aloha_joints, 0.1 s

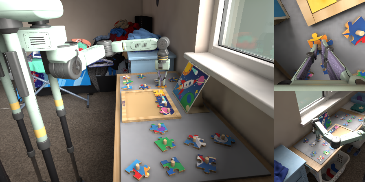R joints -69 93 85 92 87 95 89, 730 212 37, 0 0 -100, -92 39 0, 9. Torso joints 551. Base. Camera 472 -826 452, 9 91 -41, 99 -11 -3
[-1.203, 1.619, 1.481, 1.608, 1.519, 1.661, 1.557, 0.08, 0.551, 0.000, 0.000, 0.000]

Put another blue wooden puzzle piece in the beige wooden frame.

[-1.202, 1.626, 1.475, 1.606, 1.512, 1.667, 1.558, 0.06, 0.551, 0.000, 0.000, 0.000]
